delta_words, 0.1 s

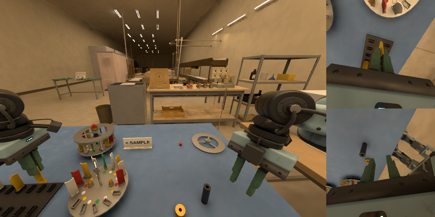R 204 279 195, -24 96 -13, 53 1 -85, 28. L -388 290 245, 1 100 -1, 11 -1 -99, 5. Base. Camera 434, 0 35 94, 100 0 0

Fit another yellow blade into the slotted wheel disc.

R right 0 L right 25 up 12 near 7 cw 22 close 5
